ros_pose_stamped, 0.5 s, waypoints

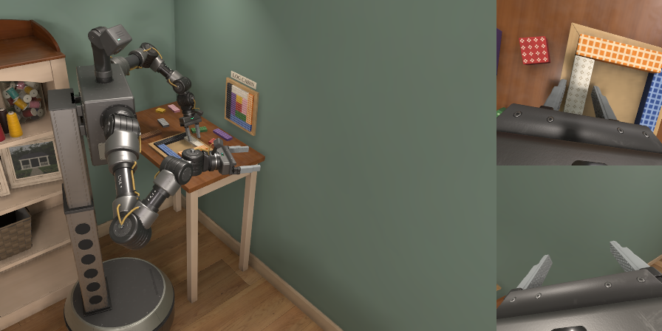R 469 -483 423, 100 -5 -7, -5 -100 -3, 110. L 505 350 47, 12 -34 -93, -94 -34 0, 48. Base. Camera -68 -1647 1224, 35 76 -54, 93 -37 7
right_pose: {position: {x: 0.4694, y: -0.4831, z: 0.4229}, orientation: {x: 0.731, y: -0.027, z: 0.682, w: 0.006}}
right_gripper: {position: 0.1100}
left_pose: {position: {x: 0.5054, y: 0.3496, z: 0.0468}, orientation: {x: 0.804, y: -0.566, z: 0.149, w: 0.104}}
left_gripper: {position: 0.0481}
base: {forward: 0.0000, left: 0.0000, turn_left: 0.000}

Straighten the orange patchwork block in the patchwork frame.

right_pose: {position: {x: 0.4688, y: -0.4835, z: 0.4229}, orientation: {x: 0.731, y: -0.028, z: 0.682, w: 0.005}}
left_pose: {position: {x: 0.4517, y: 0.2768, z: 0.0627}, orientation: {x: 0.805, y: -0.567, z: 0.142, w: 0.101}}
left_gripper: {position: 0.0148}
